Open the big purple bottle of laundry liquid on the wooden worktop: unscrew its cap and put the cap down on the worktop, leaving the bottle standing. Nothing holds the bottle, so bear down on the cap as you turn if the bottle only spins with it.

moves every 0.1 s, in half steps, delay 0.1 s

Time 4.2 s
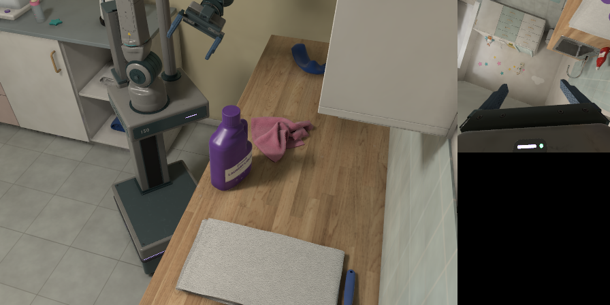C544 R471653514459529413587542473110e415632603

hold
R502504500496504492500
R508510500493508480500
R516518501488514463500
R520524501482520447500
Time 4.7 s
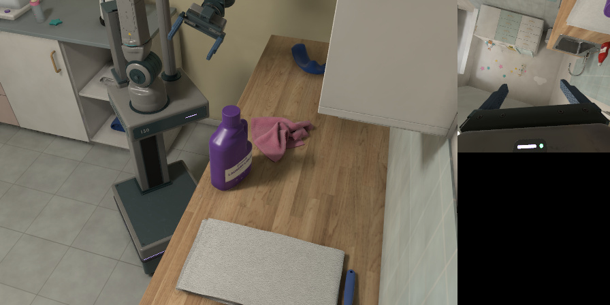C544 R472655514459530414589532468110e416632602

R522526501479526439500
R524528501477528437500
R526528499477528437500
R526526501477528437500
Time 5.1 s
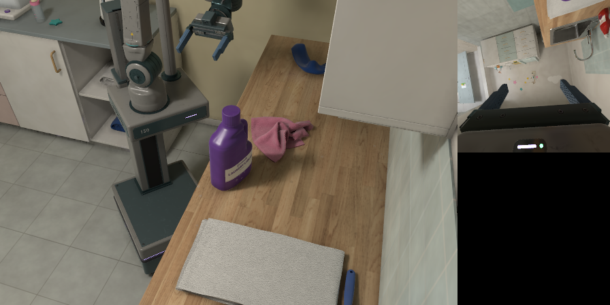C544 R477661514457535417586487450110e421632601

R526526501477530437500
R528526501477532439500
R528526499475532439500
R526528501474532441500
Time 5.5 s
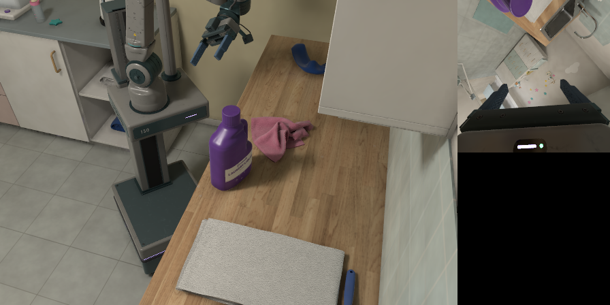C544 R483666515456540420557444440110e428633599

R524526501474534441500
R526526501476534441500
R526526501476536441500
R526528501474536441500
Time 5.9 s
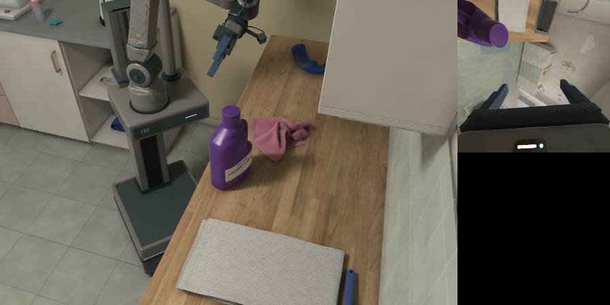C544 R488672515455545423512418445110e434634597

R524528501474538443500
R524528501474538443500
R524530501474538445500
R524530501474540445500
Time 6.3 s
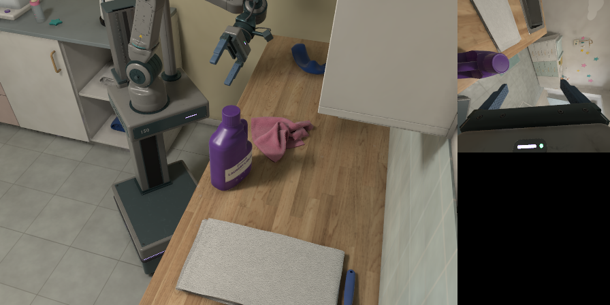C544 R493678515454550426463414465110e440635595

R522530501474540445500
R520530501474540447500
R520532501474542447500
R520532501474544447500
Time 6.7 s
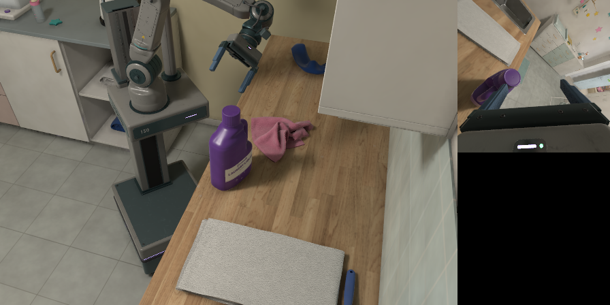C544 R498684515454554430426433496110e445637593

R520532501474544449500
R518532503474544449500
R516530501474542453500
R514528501478538459500
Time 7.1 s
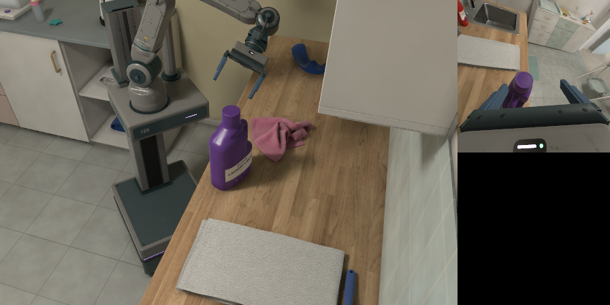C544 R502691516453559434412467533110e451639592

R512524500481534465500
R510520502485528471500
R506514500487522477500e514504507
R504512500491516484500
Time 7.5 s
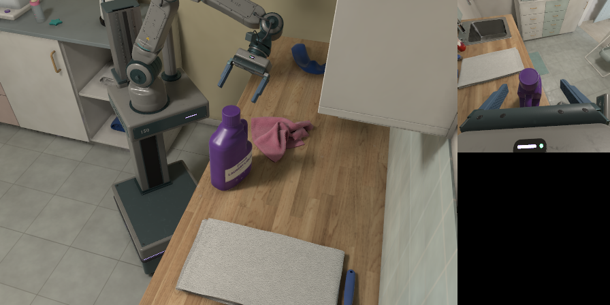C544 R505696516453562437417493556110e455640591

R504508500494508490500
hold
R498498500500500500500
hold
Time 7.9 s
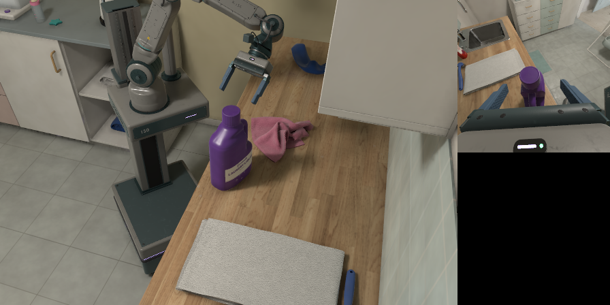C544 R505697516453562438420501561110e456641592

hold
R498506494
R495514484
R489524472
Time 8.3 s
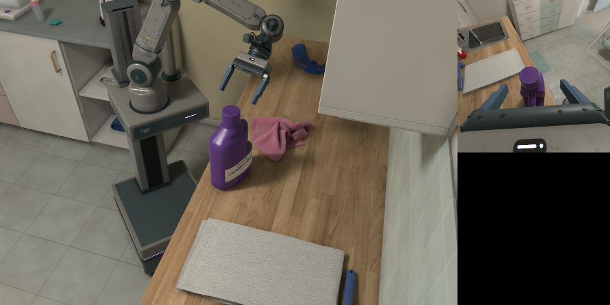C544 R505698515453562438420500560110e456641592

R484532461
R482536459
R481534465
R483528471
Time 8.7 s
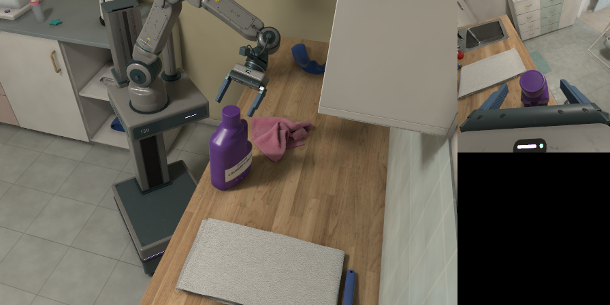C544 R502705507453562438420500561110e458642589

R483522475
R487518481
R491514488
R494508494
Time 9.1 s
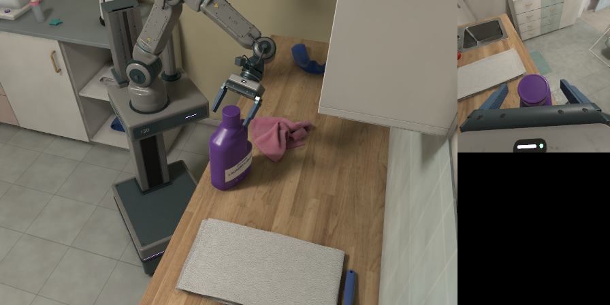C544 R499709503453562438420500561110e458643587

hold
hold
R500500500500502500460
R500500500500502500460
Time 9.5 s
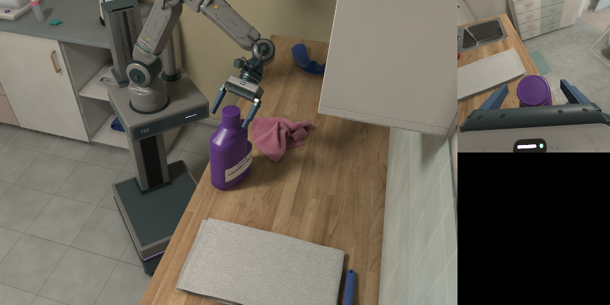C544 R498710502453562438420500561110e458643587

R500500498500500500460
R500500500500500500460
R500500500500500500460
R500500500500500500490
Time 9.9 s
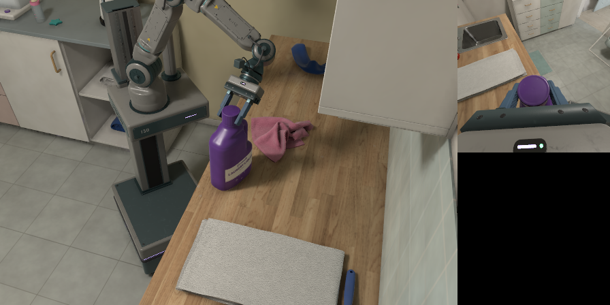C544 R498710502452562438421500561056e459643587

R500502500500500500490
R500508500500500500490
R500514498
R502522498
R502526498
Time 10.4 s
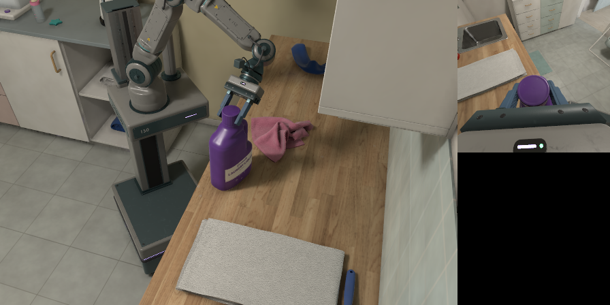C544 R498710502452562438421500561056e459643587

hold
R502528498
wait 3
Re497504482
Re487502469
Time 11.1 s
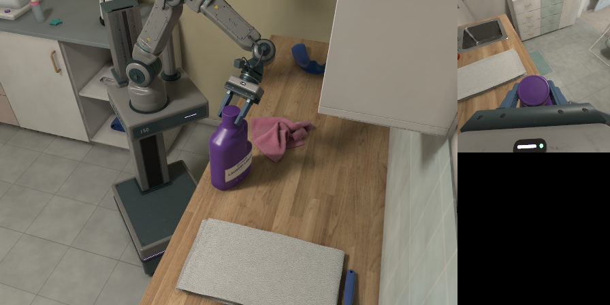C544 R498710502452562438421500561056e459643587

Re485502465
Re485502465
Re486504463
Re486504463
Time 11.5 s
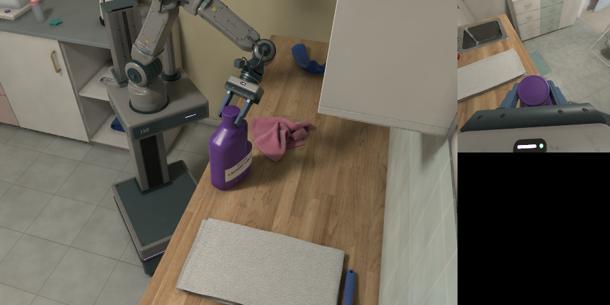C544 R498710502452562438421500561056e455643581

Re486506463
Re486508461
Re486510459
Re486510457
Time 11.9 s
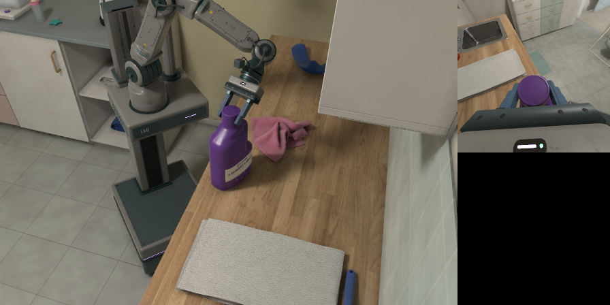C544 R498710502452562438421500561056e451643574

Re486512455
Re486514453
R504528498e486518451
Re484520449
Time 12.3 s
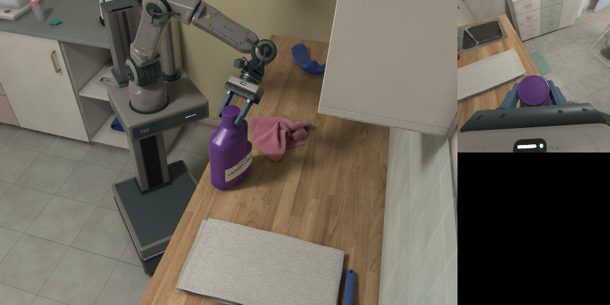C544 R498710502452562438421500561056e448645566

Re484524445
Re482526441
Re484530441
R504530498
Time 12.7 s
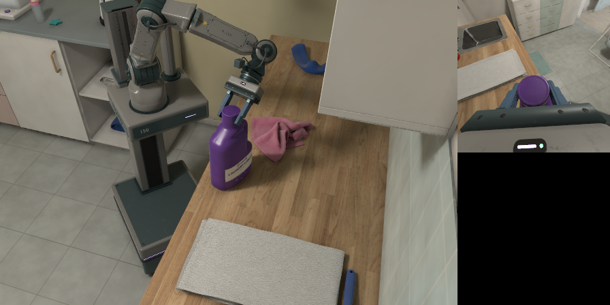C544 R498710502452562438421500561056e444649556

R504534496502498500500
R504536496502492500500
R506536494502484500500
R506536494502472500500
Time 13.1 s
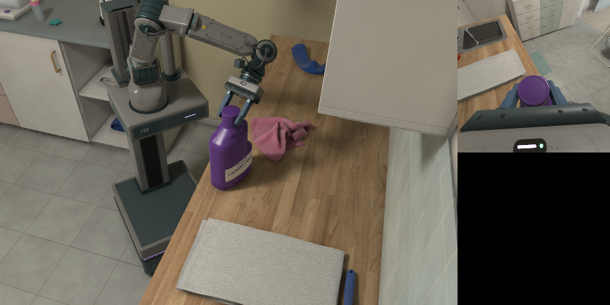C544 R498710502453562438420500561056e442650553

R506536494502464500500
R506536492504460500500
R506536490504456502500
R504536490504454502500
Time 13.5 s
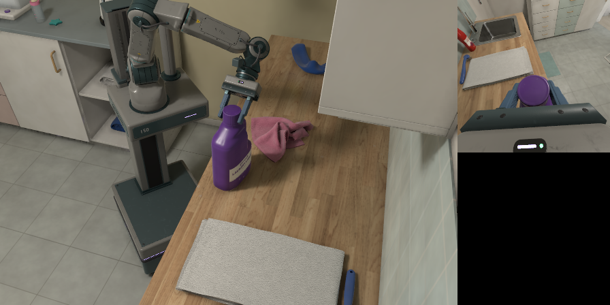C544 R499710502466561429410501543056e437646557

R506536492504452502500e449480524
R506536492504450502500e447482524
R506538492504448502500
R506538492504446502500
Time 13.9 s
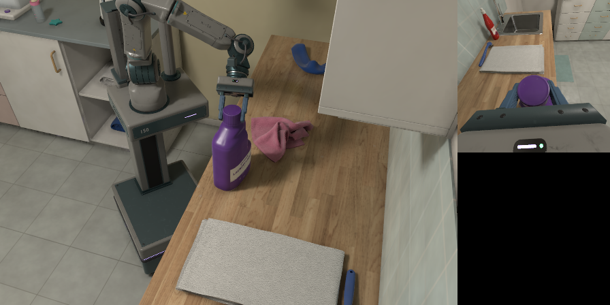C544 R501710501490561421401501513056e427641564

R506538494504444502500
R506538494506442504500e453488534
R504538496506440504500e449494520
R506538498506434504500e436504493
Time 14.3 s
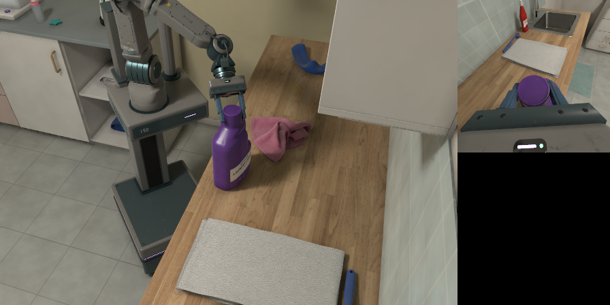C544 R503709502522561424404501473056e417636576

R506536500506430506500e408526444
R504534500504432506500e390548407
R504532502504438504500e387570387
R502530502504440506500e395592376
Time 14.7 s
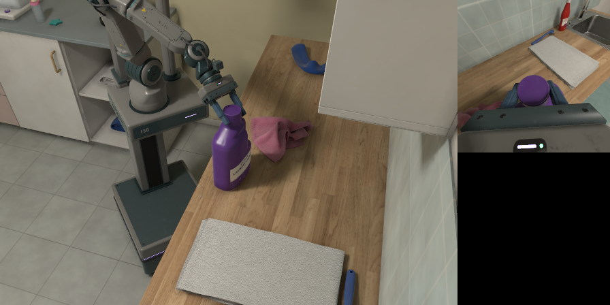C544 R504709503555561442427500432056e399640571

R502528502502440506500e405612374
R502524504502440506500e423628377
R502522504502436506500e447638384
R500520506500430506500e471650389
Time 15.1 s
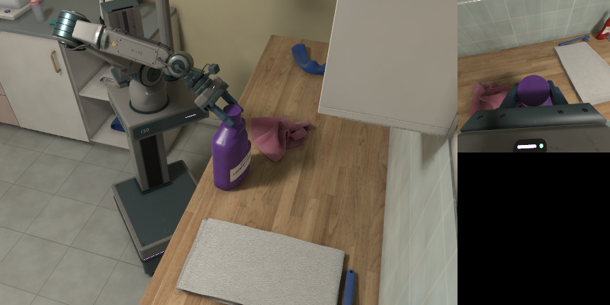C544 R505709504573561470462500407056e378662546

R498520506500428504500e496654394
R498518506500428504500e522640409
R498518506498434504500e541610430
R498518504498442502500
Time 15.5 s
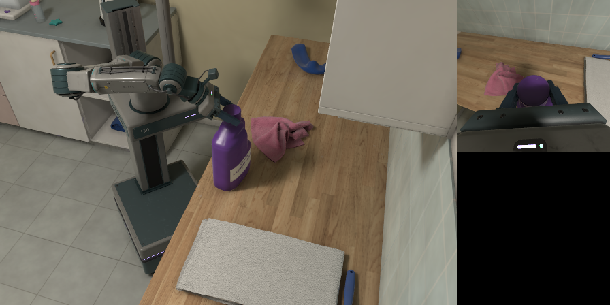C544 R505709506578561509511500401056e376692525

R498518502498454502500
R498518500498466502500
R498518498498482502500
R500518496
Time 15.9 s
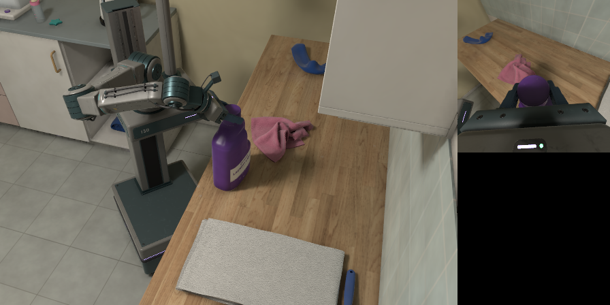C544 R505709508571561535544500410056e385703517

hold
hold
R500510496
R498504496498500502527
hold
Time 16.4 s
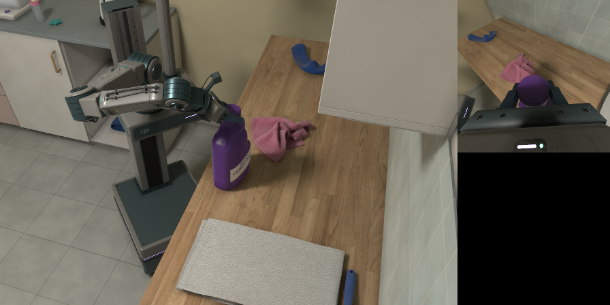C544 R505709508570562536546500411057e386704516

hold
hold
R502500500500502500500
R502500498500520500500
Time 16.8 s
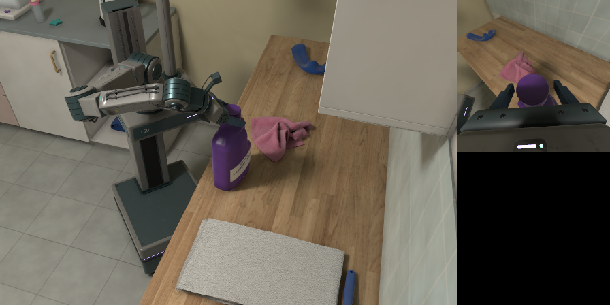C544 R504710507570562536546500411083e386703517

R502500494500542500500
R500500492500566500500e440422556
R500502488500582500500e444374586
R498502490500582500500e468352601
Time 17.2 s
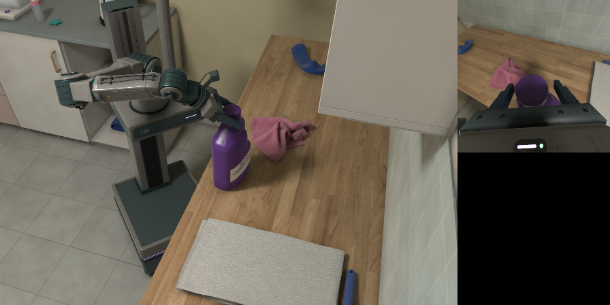C544 R505710506578562509512500401083e378694523

R496502492500576500500e500362596
R496502490500570500500e526376591
R496502490500568500500e546388588
R494500492500568500500e566392589
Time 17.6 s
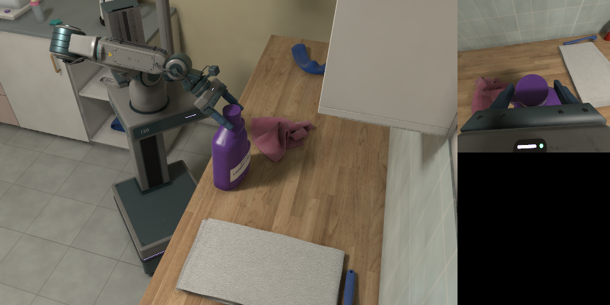C544 R504710503571563468459500409083e377666543

R494500492500568500500e588396596
R492502490500578500500e616402603
R490500492500588500500e636420596
R490498494498586500500e635444580
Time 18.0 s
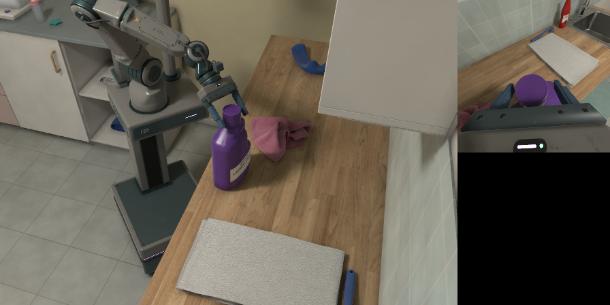C544 R503710502545563437418500442083e395644562

R488494496498578500500
R486494497500572498500
R486496499500574498500
R488500500500578500500e579536425
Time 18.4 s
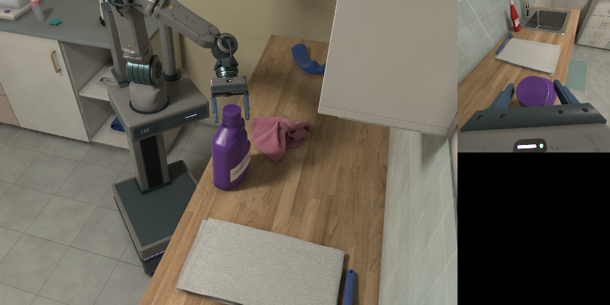C544 R501709501505562422400501494083e418638571

R492502504500576502500e581546423
R492504504502572502500e579548435
R492504506502560500500e568542453
R494502504500546500500
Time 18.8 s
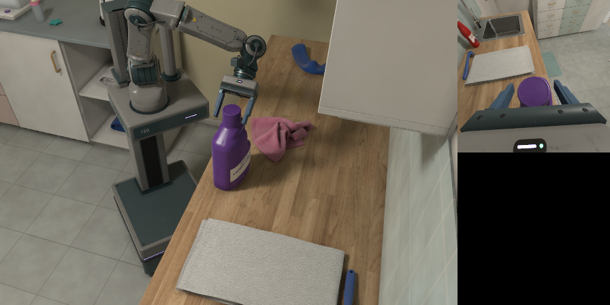C544 R499709502464563431411500546083e434646558

R494502502500530502500
hold
hold
hold
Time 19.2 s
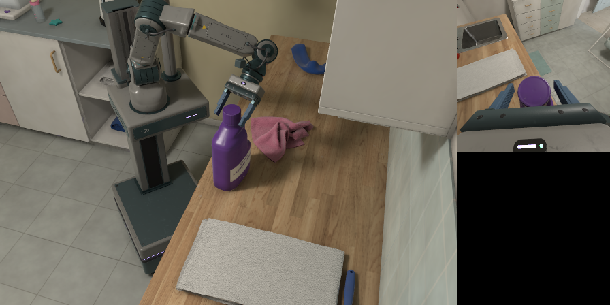C544 R498710502452562438421499561083e442650553

hold
R502500500500500500460
R500500500500500498460
R500500500500500498460
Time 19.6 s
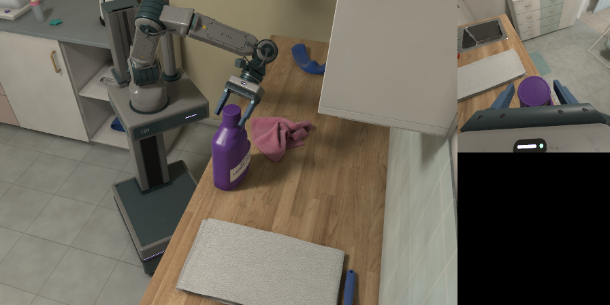C544 R498710502452562438421499561066e442650553

R500500500500500500460
R500500500500500500490
R500500500500500500490
R502504498500492500490
R504512496500476500500
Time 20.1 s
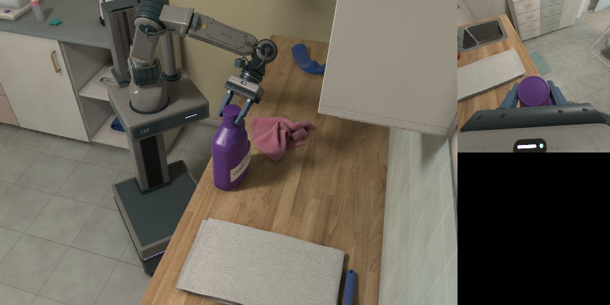C544 R498710502452562438421500561056e442650553

R506516494500456500500
R508516492500436500500e433464533
R510516492502424500500e418460547
R512518495502420500500e415460561
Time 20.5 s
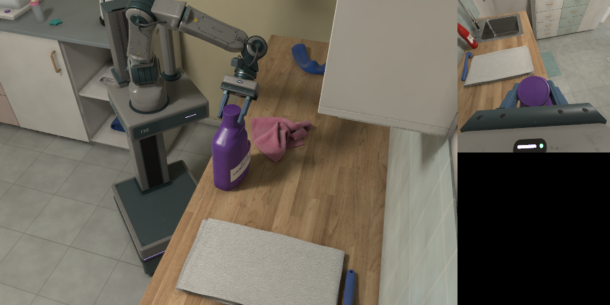C544 R499709501472562427407500536056e433645558

R510518496500422502500e423466569
R510518498502426502500e437472571
R508520500502430502500
R508522502502432502500
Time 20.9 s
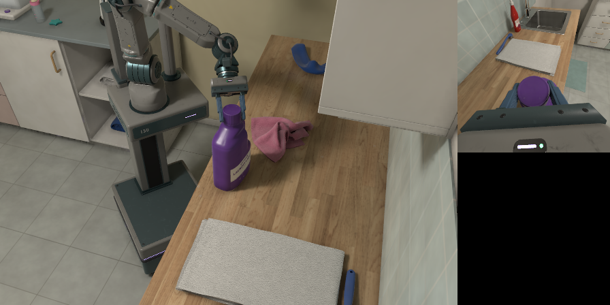C544 R502709501515562423402501481056e418637573

R506524502502432502500e427510485
R506524504502432502500e403532438
R504522506502432502500e388558403
R504522506502434502500e389582385
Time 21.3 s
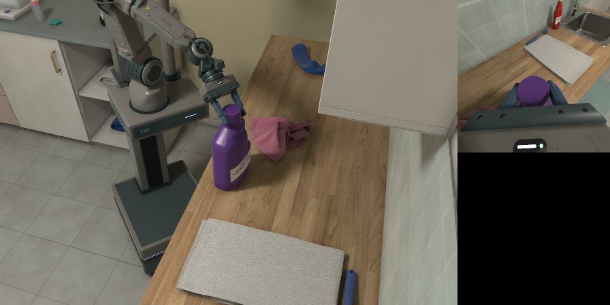C544 R504709502550562439422501437056e402638573

R504522506500436504500e397604378
R502522506500436504500e413624376
R502522506500432504500e433638379
R500522508500428504500e459644386
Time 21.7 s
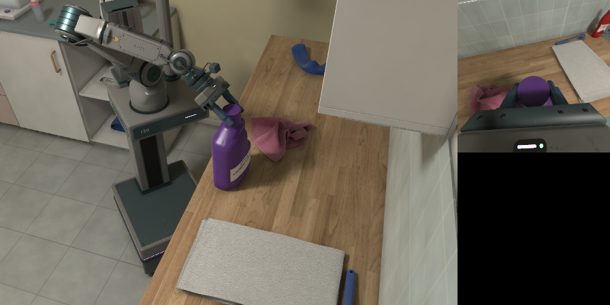C544 R505709504572561467458500409056e380659549

R500520508500424504500e489656387
R498520508500422504500
R498518508500428502500
R496516506498438502500
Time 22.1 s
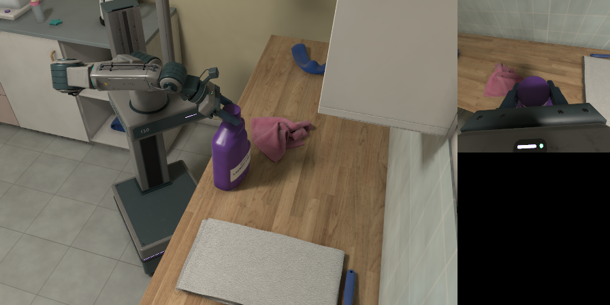C544 R505709506578562508510500400056e376689526

R496510502498452502500
R496506502498466502500
R496498500498480502500
R498492498
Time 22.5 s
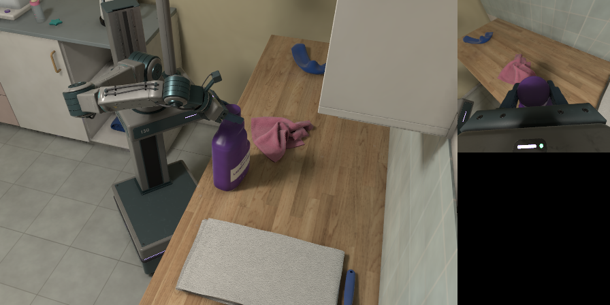C544 R505709508571562534544500410056e385701517

R498484498
R498484498
R498490498
hold
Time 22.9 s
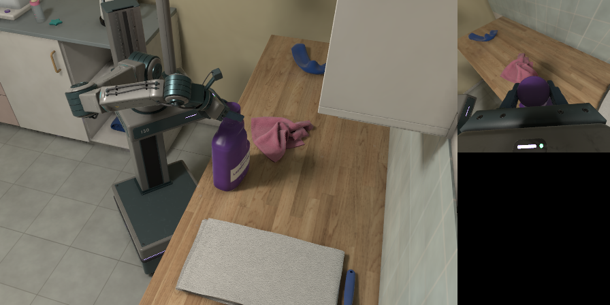C544 R505707508569563536547500412056e387700517

hold
R498486496500502500500
R498472496
R500458498500504500500e506482504
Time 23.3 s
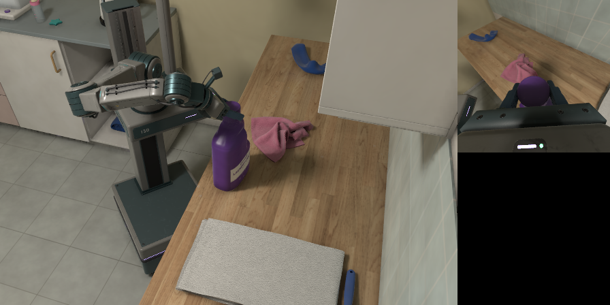C544 R505705508569563536547500412056e387699517

R502452494500508500500
R511456480500510500500
R524466463500510498500
R539480440500510498500
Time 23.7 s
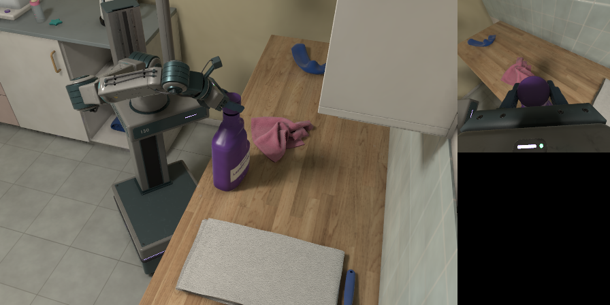C544 R505696506571563533542500409056e389694518

R549490422500510500500
R554502416500510500500e577502483
R554512416498510500500e577510485
R552524416498512500500e575514487
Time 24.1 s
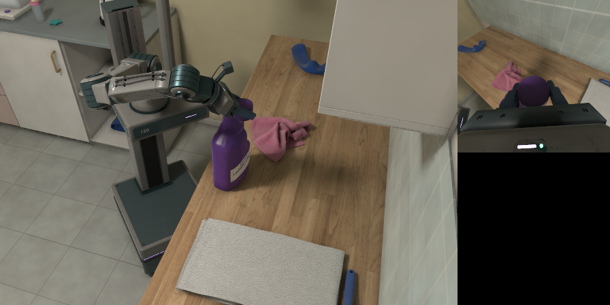C544 R515694491573562529536501407056e402692516

R549534420498512500500
R547548426498512500500
R543560430500510500500
R537572439500510500500
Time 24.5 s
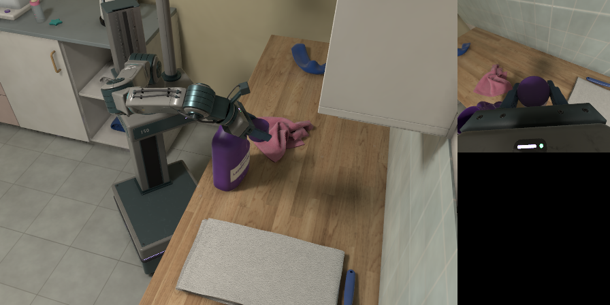C544 R525700475575563523529500404056e418695514

R532582449500512500500
R524588459498512498500e509552484
R519592467498510498500
R515596475500510500500
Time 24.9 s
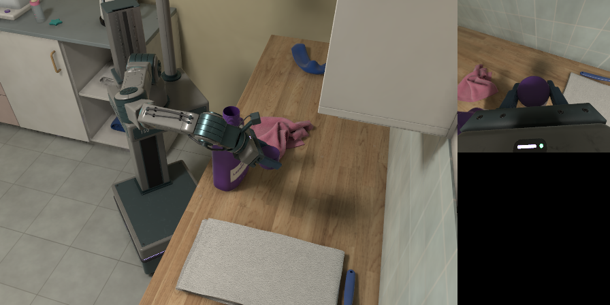C544 R532717464576562517522500402056e425704511

R511598480500512500500
R507598486500512500500
R504598490500510500500
R502598492500510500500e482550493
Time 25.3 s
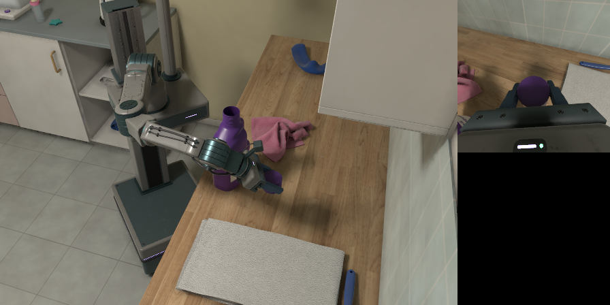C544 R534737459577562511514500401056e422714509

R502598494500510500500e482556495
R500592496500510500500
R500582498500510500500
R500566498500508500500
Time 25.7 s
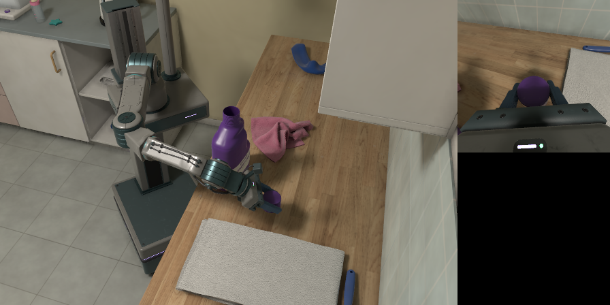C544 R535758458578562506507500400056e419724508

R500552500500506500500
R500538500
R500528500500502500500
R500518500
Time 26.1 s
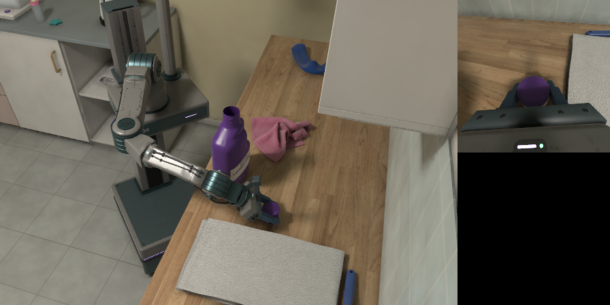C544 R535769458578562502503500400056e417729508

R500510500
R498504500
hold
hold
